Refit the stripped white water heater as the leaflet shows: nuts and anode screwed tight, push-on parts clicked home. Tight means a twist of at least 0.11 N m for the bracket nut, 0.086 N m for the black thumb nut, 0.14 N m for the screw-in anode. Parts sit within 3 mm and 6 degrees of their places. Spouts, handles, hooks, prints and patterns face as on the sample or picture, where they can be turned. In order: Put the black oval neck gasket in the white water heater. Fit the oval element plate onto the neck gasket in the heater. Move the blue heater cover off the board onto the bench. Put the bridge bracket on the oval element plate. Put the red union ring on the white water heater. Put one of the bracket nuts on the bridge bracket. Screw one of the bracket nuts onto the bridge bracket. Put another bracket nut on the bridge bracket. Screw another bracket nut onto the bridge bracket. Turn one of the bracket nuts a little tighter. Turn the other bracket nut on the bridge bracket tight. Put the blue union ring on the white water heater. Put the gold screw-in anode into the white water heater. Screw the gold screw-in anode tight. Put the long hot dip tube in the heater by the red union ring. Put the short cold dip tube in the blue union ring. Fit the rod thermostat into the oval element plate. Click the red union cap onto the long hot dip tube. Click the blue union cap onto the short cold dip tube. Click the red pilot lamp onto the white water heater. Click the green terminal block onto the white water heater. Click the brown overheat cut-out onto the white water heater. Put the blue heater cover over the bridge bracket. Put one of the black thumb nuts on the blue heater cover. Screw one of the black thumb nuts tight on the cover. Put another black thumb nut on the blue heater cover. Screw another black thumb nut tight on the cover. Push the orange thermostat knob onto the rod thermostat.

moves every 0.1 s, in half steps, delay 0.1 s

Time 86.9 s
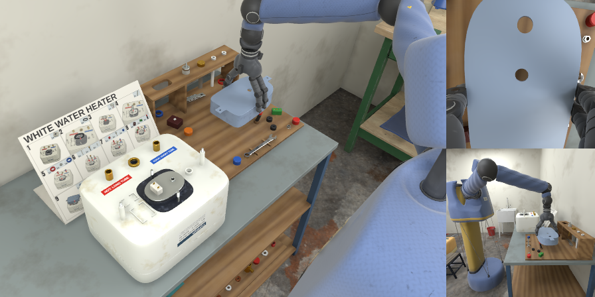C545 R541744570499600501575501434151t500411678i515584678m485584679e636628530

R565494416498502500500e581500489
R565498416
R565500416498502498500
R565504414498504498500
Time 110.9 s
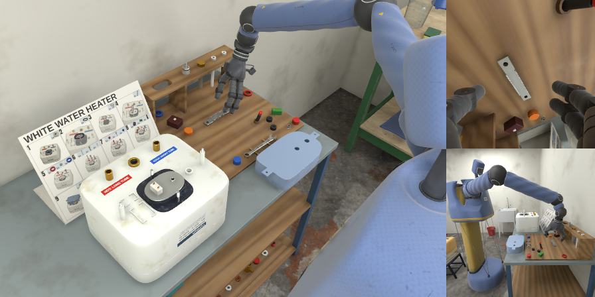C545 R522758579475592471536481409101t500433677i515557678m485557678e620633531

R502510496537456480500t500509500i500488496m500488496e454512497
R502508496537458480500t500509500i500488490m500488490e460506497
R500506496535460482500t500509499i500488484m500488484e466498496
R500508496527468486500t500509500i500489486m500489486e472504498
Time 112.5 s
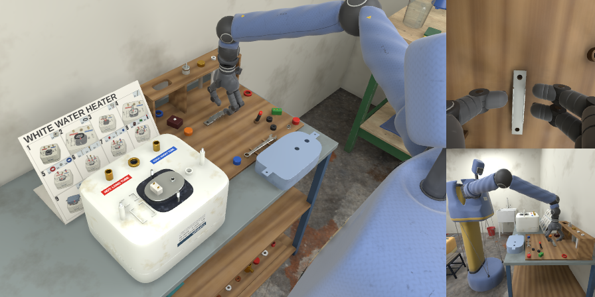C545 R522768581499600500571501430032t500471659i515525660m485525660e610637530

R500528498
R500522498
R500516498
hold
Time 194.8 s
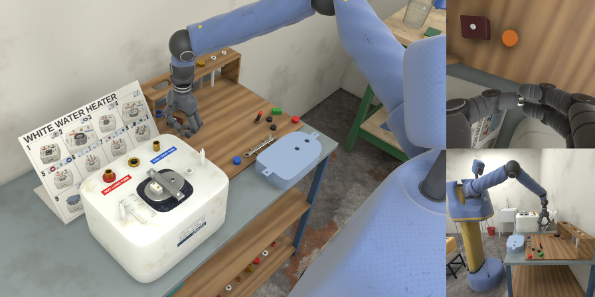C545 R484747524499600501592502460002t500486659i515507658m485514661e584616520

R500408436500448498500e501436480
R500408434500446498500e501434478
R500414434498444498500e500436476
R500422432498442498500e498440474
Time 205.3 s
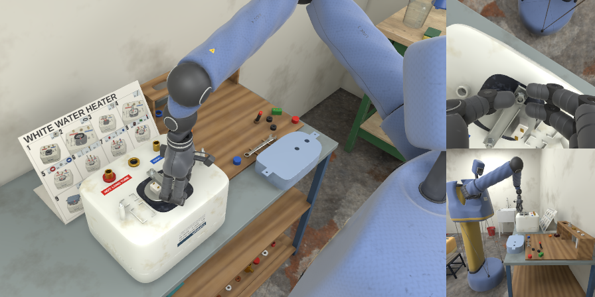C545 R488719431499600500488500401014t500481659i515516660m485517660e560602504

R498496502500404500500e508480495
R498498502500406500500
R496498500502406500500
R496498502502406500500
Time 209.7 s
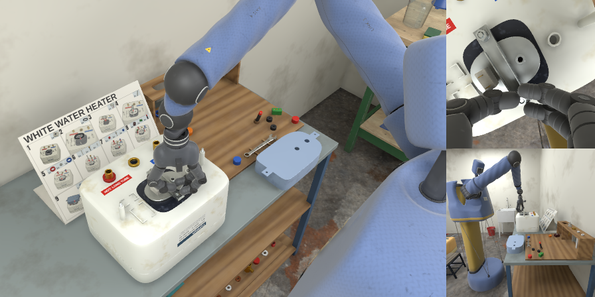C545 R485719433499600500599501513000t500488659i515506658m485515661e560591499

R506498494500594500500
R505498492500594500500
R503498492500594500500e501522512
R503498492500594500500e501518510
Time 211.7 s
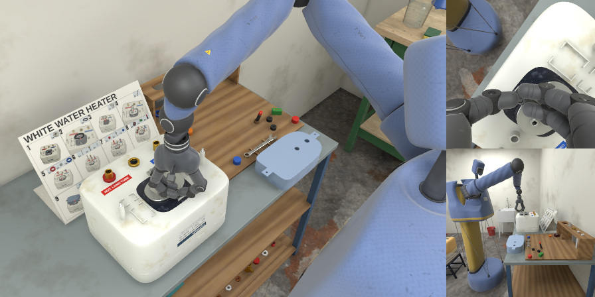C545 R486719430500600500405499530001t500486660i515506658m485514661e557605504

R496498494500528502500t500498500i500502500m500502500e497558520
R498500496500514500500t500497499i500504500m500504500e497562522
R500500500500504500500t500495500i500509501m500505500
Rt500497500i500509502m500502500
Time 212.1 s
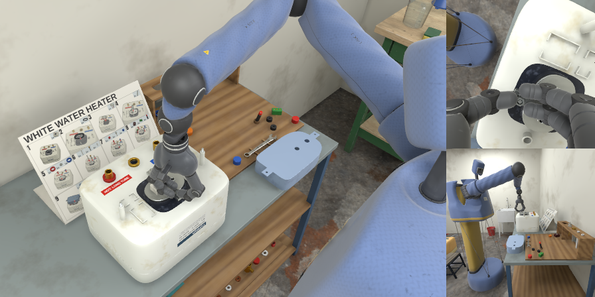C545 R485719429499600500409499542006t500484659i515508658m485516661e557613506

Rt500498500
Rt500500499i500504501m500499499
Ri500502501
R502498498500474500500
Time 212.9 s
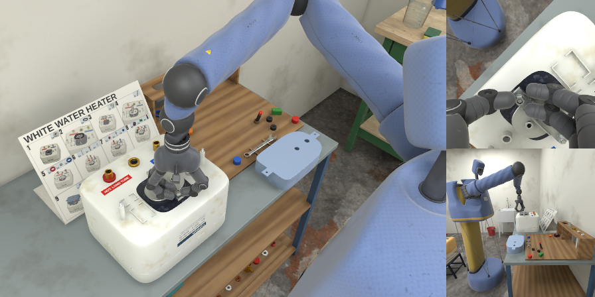C545 R486719429499600500400499494013t500481658i515517660m485517660e557612506

R506498500500404500500e510484499
R504498502500406498500
R504498502500406500500
R502498502500404500500e508488499
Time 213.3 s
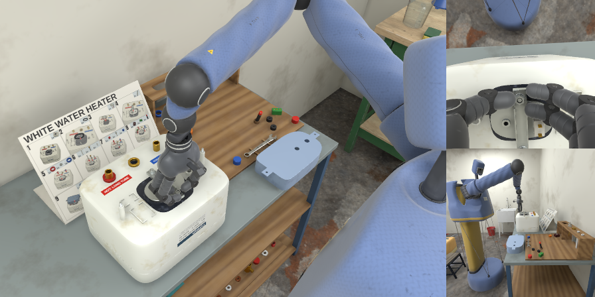C545 R487719430499600500429499430013t500481658i515517660m485517660e558608506

R502498502502404500500
R500498502502406500500
R500498502500406500500e508484497
R500498504500404500500
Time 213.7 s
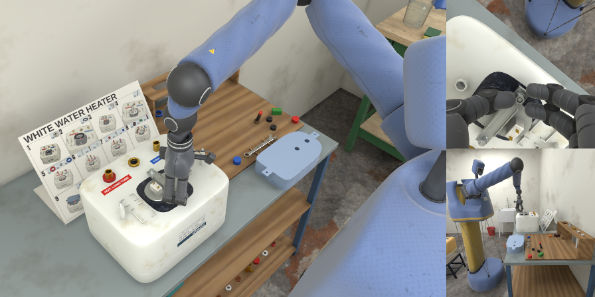C545 R488719431499600500501500400013t500481658i515517660m485517660e560604505

R498498502500404500500
R498498500500406500500e506484496
R496498502502406500500
R496498500502406500500
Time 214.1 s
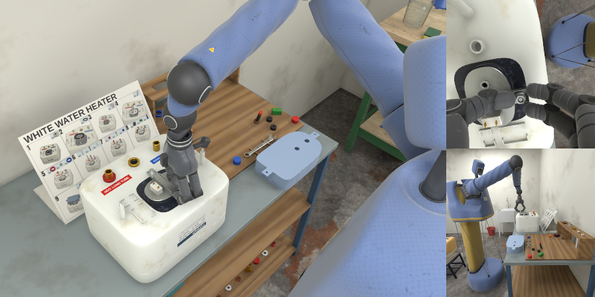C545 R487719432499600500566501425013t500481658i515517660m485517660e561599503

R494496498500406500500
R494498500500404500500e501482492
R494498500500404500500
R494496496500406500500
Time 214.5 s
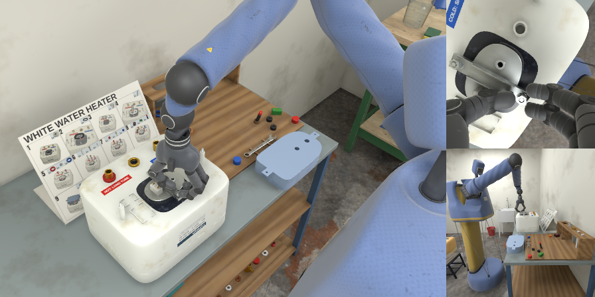C545 R486719433499600500599501487013t500481658i515517660m485517660e560595501

R496498494502406500500e499482492
R496498494502406500500
R496498494500404500500e499480488
R496498494500402500500
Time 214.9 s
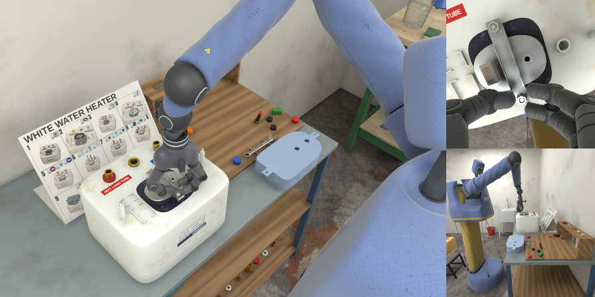C545 R485719432500600500588500547013t500481658i515517660m485517660e559592499

R495498492500402500500
R495498490500402500500e497480488
R497498492500402500500e499476486
R499496492500402500500e499478486
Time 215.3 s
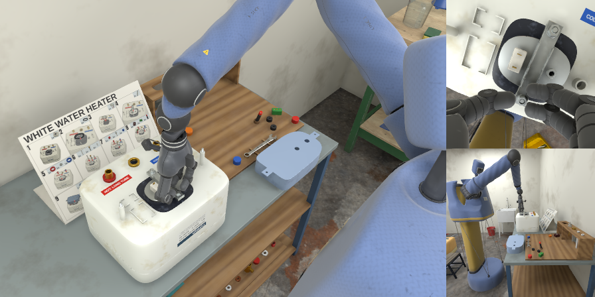C545 R484719431499600500534500594013t500481658i515517660m485517660e559587496

R501498490500400500500e499482486
R501498492500400500500e501480486
R503498492500402500500e501480486
R503498492500402500500e501480486
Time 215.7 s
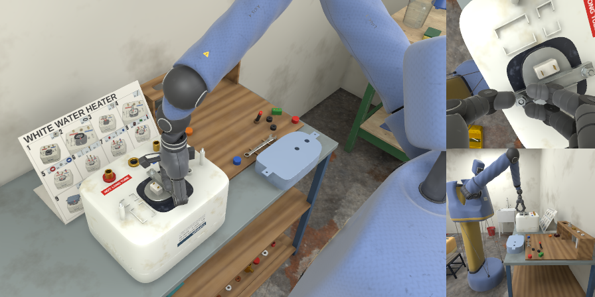C545 R484719430499600500461500592013t500481659i515517660m485517660e558582492

R504498494500418500500t500505500i500495500m500495500e501484490
R502500494500446500500
R502500498500472500500t500505500i500495500m500495500
Rt500501500i500495500m500500499
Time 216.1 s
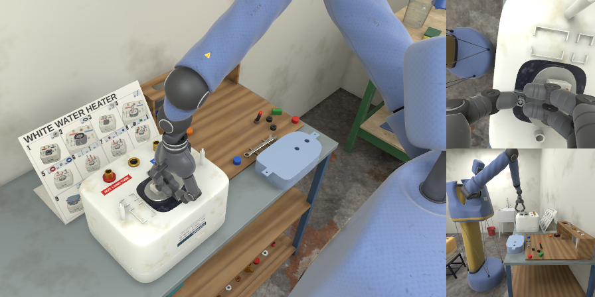C545 R485719429499600500420499560006t500485659i515513660m485515661e558578489

Rt500499500i500495500
Rt500500499i500500499m500498499
Rt500502498i500500499m500496499
R498498496500522500500t500504498i500500499m500495499
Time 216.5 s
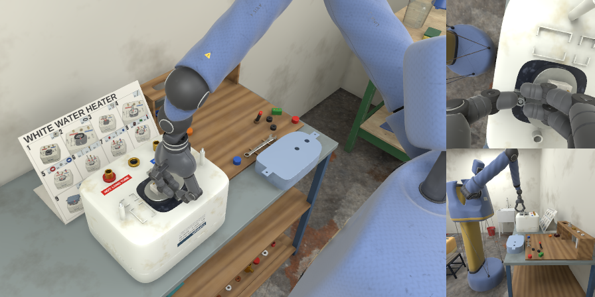C545 R485719430499600500419499559005t500485659i515509659m485515660e558578489

R496498498500562500500t500503499m500496499
R496498500500590500500m500496498e499522516
R498498502500598500500t500503498m500495497
R498498502500598500500t500503498i500499499m500494497
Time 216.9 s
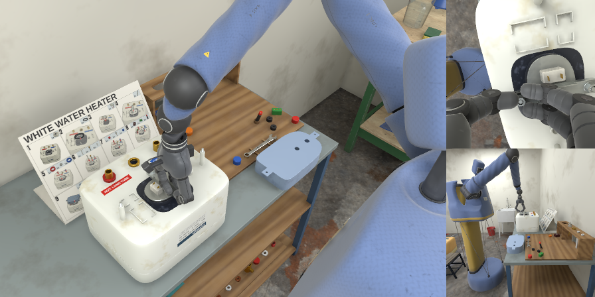C545 R484719430499600500456500590003t500486658i515509659m485514661e558580491

R498498502500598500500t500504498i500498499
R500498502500598500500e503524516
R500498500500598500500i500498499m500493496
R502498500502598500500
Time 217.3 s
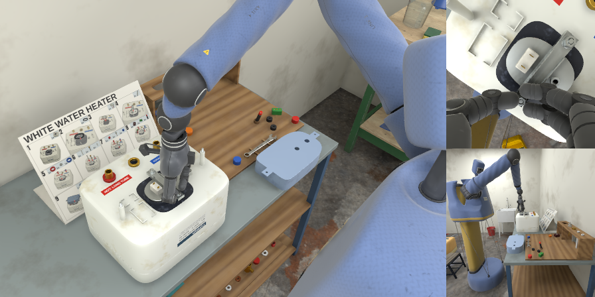C545 R484719431499600500527501596002t500487658i515508658m485515661e559586495

R502498500500600500500t500505498i500498500m500491496
R504498500500600500500e505524518
R504498500500598500500i500499500
R504500498500596500500m500490495
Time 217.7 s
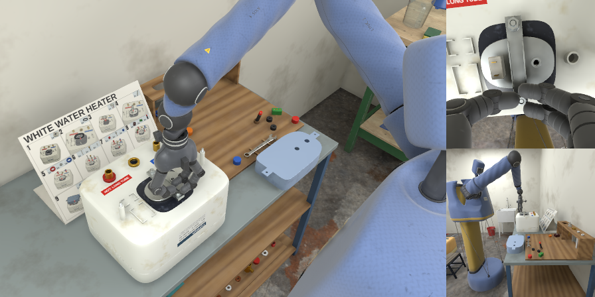C545 R485719433499600500585501552001t500487659i515506658m485515661e560591498

R506500496500596500500i500499500e503524514
R506498496500594500500
R506498494500594500500
R504500494500594500500
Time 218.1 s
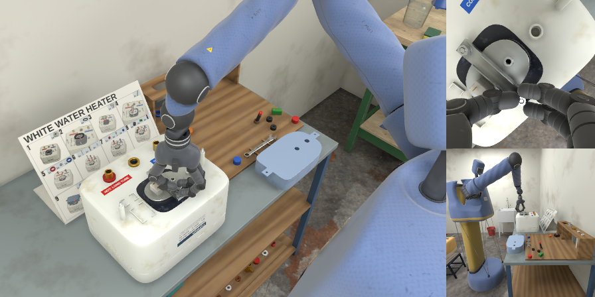C545 R486719433499600500597501475000t500487659i515505658m485515661e561597502

R504498494500594500500e501520510
R503498492500594500500
R503500490500594500500
R503498490500596500500e499520508
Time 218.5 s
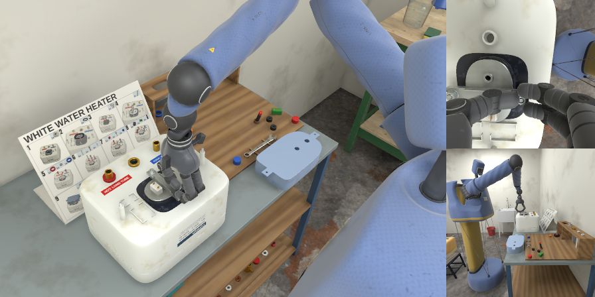C545 R487719432499600500564501423000t500487659i515505658m485514661e561600504

R501498490500596500500e498516506
R501500490500594500500e496520506
R499498490500594500500e496522506
R497498490500594500500e494524506
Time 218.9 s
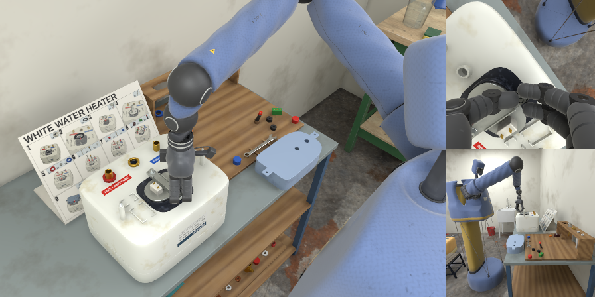C545 R488719431499600500498500400001t500486659i515505658m485514661e560603505

R497498490498594500500e496522506
R497498490498592500500e500486494
R495498490500590500500e499474488
R495498490500588500500e498496496
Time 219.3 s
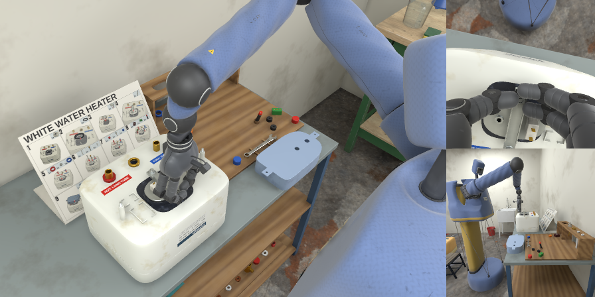C545 R487719430499600500435500424001t500486659i515505658m485514661e559604505

R495498490500590500500e498516506
R495500492500592500500t500508496i500499500m500491495e497522508
R493498492500596502500e497524508
R494498494500598502500e497524508
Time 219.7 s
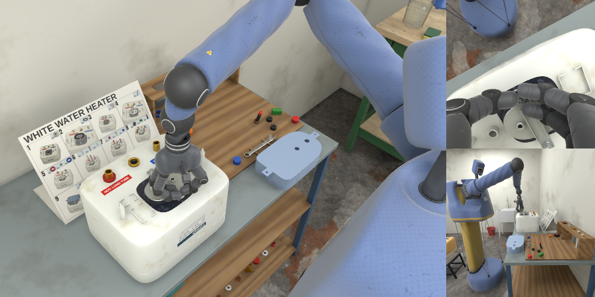C545 R486719430499600500400499492000t500486660i515504658m485513661e558606504

R494500494500586500500t500504498m500495497e498514506
R494498494498560500500t500501499m500499499
R496498494500538500500t500498500i500502500m500501500e497550516
R498498496500520500500t500497500i500504500m500503500e497558518
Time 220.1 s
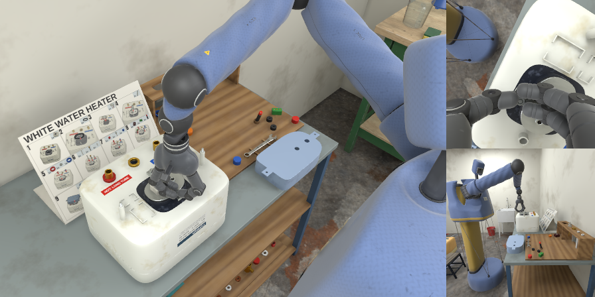C545 R485719429499600500407499537001t500486660i515504658m485513661e557607505

R500500498500506500500t500495500i500505500m500504500
Ri500510501m500504500
Rt500498499m500502499
Ri500507502m500500499
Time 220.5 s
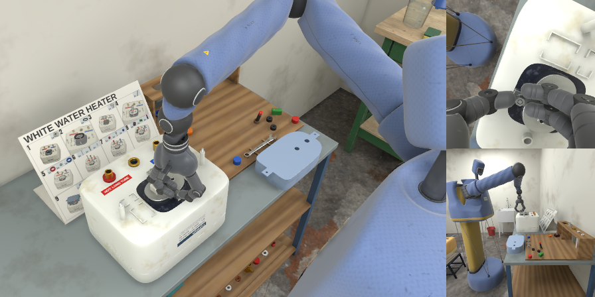C545 R485719429499600500409499542011t500481660i515511658m485518661e556614507

R500498498500496500500
R502498498500462500500i500502501
R504496496500424500500
R506494496502406500500
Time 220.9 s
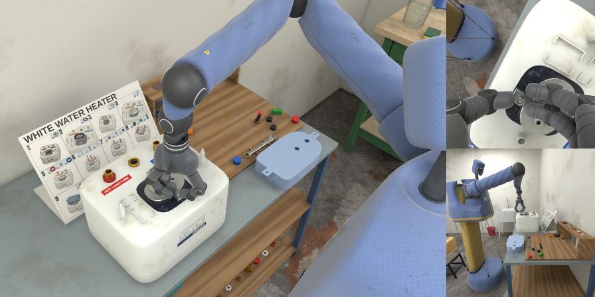C545 R486719429499600500401499515014t500481659i515516660m485517660e557613507

R506496498502404500500t500501500e508482499
R506498498500404500500
R506498500500404500500
R506498502500406500500e510486499
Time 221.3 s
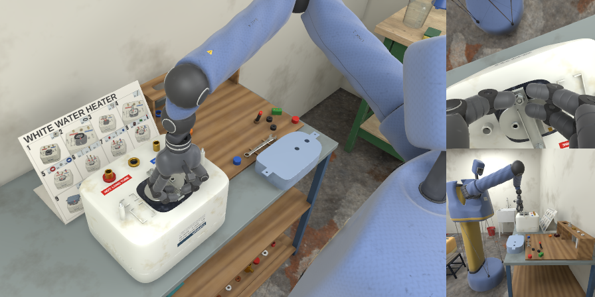C545 R487719429499600500411499454013t500482659i515517660m485517660e558610506

R504498502500406500500
R502498500502404500500
R500498502502404500500e506484498
R500498502500406500500
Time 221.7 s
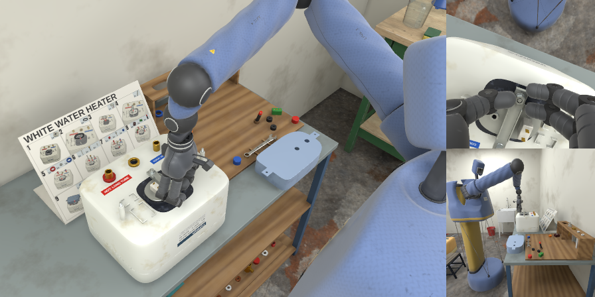C545 R488719430499600500463500407013t500482659i515517660m485517660e559607506

R500496502500406500500
R500498504502406500500e504486496
R496498504502404500500
R496498500500404500500e504482494
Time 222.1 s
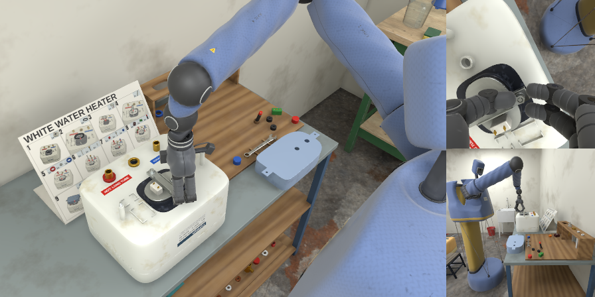C545 R488719432499600500532501405013t500482659i515517660m485517660e560603505

R496498500500406500500
R496498500502406500500
R496498500502404500500e502484494
R494496498500404500500
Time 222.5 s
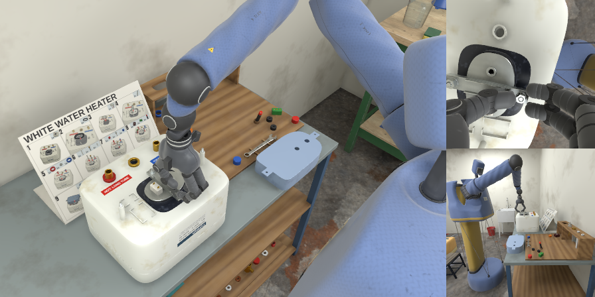C545 R487719432499600500587501450013t500482659i515517660m485517660e561599503

R494498498500406500500e501482492
R494498496500406500500
R494496496502406500500
R496498494500406500500
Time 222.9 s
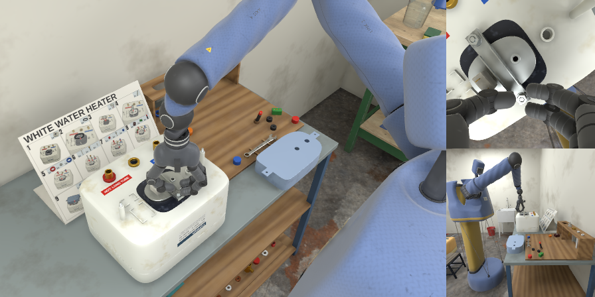C545 R485719433499600500598501519013t500482659i515517660m485517660e560595501

R495498492500404500500e499480488
R496498494500404500500e497476484
R495498492500402500500
R497498492500402500500
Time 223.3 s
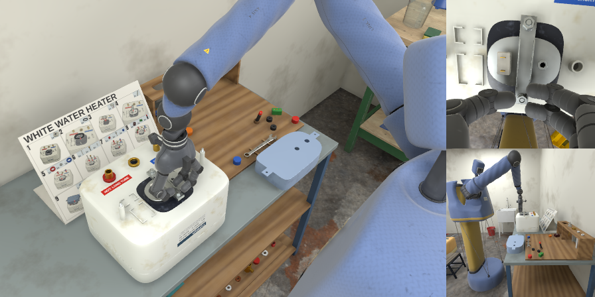C545 R485719432499600500562500579013t500482659i515517660m485517660e559590498

R499498492500402500500e499480486
R499498492500400500500e499476484
R499498490500400500500e499478484
R501496492502402500500e499480486
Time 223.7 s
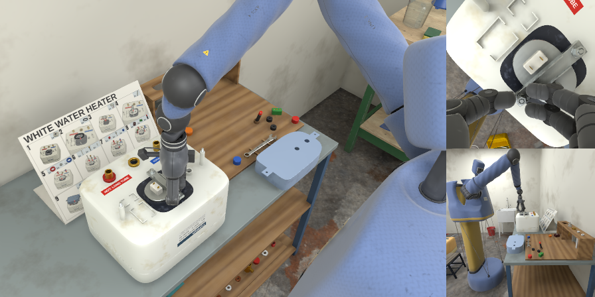C545 R484719430499600500482500598013t500482659i515517660m485517660e558584493

R503496492500402500500e501480488
R505498492500402500500t500503500i500498500m500497500e501480488
R504500494500424500500t500505500i500495500m500495500e501486490
R502502496500454500500t500505500m500495500e499490492
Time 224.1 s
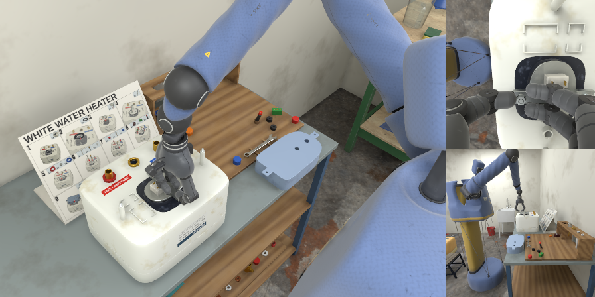C545 R485719429499600500428499570010t500483659i515516660m485516660e558580490

R502500496500480500500t500504500i500495500m500499500
R502500498500494500500t500499499i500495500m500500499
R500500498i500495500
Rt500501499i500500499m500497499
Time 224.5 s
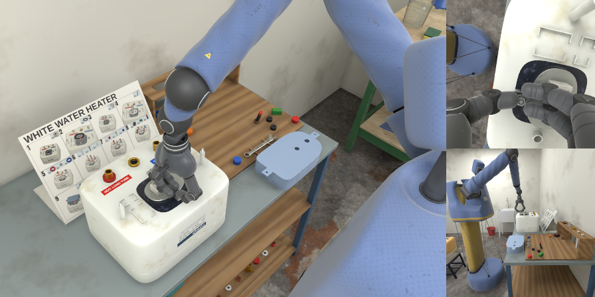C545 R485719429499600500419499559005t500485659i515509660m485515660e558578489

R500498496500504500500t500504498i500500498m500496498
R498498498500534500500t500505498i500500499m500495498
R496498500500572500500t500503498i500501500m500496498e501518514
R496498500500594500500
